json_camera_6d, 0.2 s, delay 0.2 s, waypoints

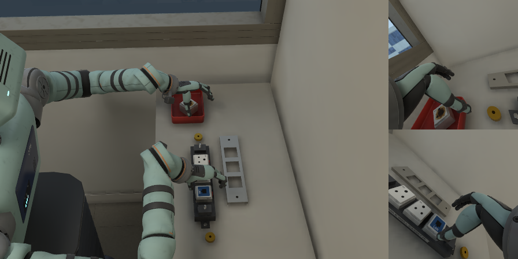R 32 150 1113, 13 57 81, 99 -16 -4, 67, tips 12 -1 105, 17 79 105, 4 79 105. L 18 -76 1302, 38 71 60, -77 60 -22, 75, tips 13 5 105, 18 -84 105, 3 -83 106. Base. Camera 1011, 1 -67 -74
{"right": {"position": [0.032, 0.150, 1.113], "rotation": [-0.103, -0.806, 0.583, 0.987, -0.158, -0.043], "gripper": 0.067, "thumb": [0.012, -0.001, 0.105], "index": [0.017, 0.079, 0.105], "middle": [0.004, 0.079, 0.105]}, "left": {"position": [0.018, -0.076, 1.302], "rotation": [0.516, 0.374, -0.770, -0.768, 0.601, -0.222], "gripper": 0.075, "thumb": [0.013, 0.005, 0.105], "index": [0.018, -0.084, 0.105], "middle": [0.003, -0.083, 0.106]}, "base": [0.000, 0.000, 0.000]}

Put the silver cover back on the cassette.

{"right": {"position": [0.042, 0.216, 1.053], "rotation": [-0.226, -0.871, 0.436, 0.931, -0.325, -0.167], "gripper": 0.067, "thumb": [0.012, 0.000, 0.105], "index": [0.017, 0.079, 0.105], "middle": [0.004, 0.080, 0.105]}, "left": {"position": [0.068, -0.009, 1.242], "rotation": [0.306, 0.575, -0.759, -0.879, 0.478, 0.008], "gripper": 0.075, "thumb": [0.013, 0.004, 0.105], "index": [0.018, -0.083, 0.105], "middle": [0.003, -0.082, 0.106]}, "base": [0.000, 0.000, 0.000]}
